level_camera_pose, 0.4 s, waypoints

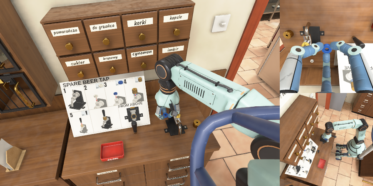R 78 561 438, 0 100 1, -93 0 36, 19, tips 0 -16 147, 15 9 147, -16 9 146. Base. Camera 746, -4 69 72, 100 6 0
R520640359500600501407500536019t500500500i500500500m500500500 B500500500

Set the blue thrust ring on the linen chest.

R507661352499600500406499535004t500505498i494497497m506497498
